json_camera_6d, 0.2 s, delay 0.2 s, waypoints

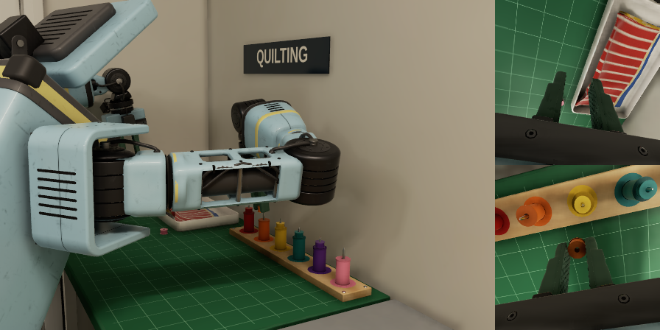R 31 93 1204, 12 97 23, 48 14 -87, 20. L -331 -33 1489, 14 95 26, 83 -26 49, 28. Base. Camera 418, 0 -99 -17
{"right": {"position": [0.031, 0.093, 1.204], "rotation": [0.870, -0.208, 0.447, 0.480, 0.144, -0.866], "gripper": 0.020}, "left": {"position": [-0.331, -0.033, 1.489], "rotation": [-0.536, -0.150, 0.831, 0.832, -0.258, 0.490], "gripper": 0.028}, "base": [0.000, 0.000, 0.000]}

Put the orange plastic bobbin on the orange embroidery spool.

{"right": {"position": [0.036, 0.082, 1.268], "rotation": [0.872, -0.212, 0.442, 0.476, 0.154, -0.866], "gripper": 0.015}, "left": {"position": [-0.332, -0.033, 1.489], "rotation": [-0.535, -0.148, 0.832, 0.833, -0.252, 0.492], "gripper": 0.028}, "base": [0.000, 0.000, 0.000]}
